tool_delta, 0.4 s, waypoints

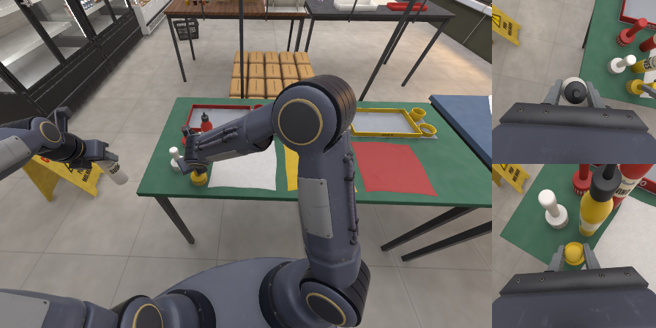R -181 566 433, -28 85 44, 85 0 53, 35. L -431 468 385, -5 88 48, 99 0 10, 45. Base. Head -13 52. Camera 650, 0 79 61, 100 0 0

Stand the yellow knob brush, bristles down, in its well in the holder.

R505500491500501500490 L497510499500500500497
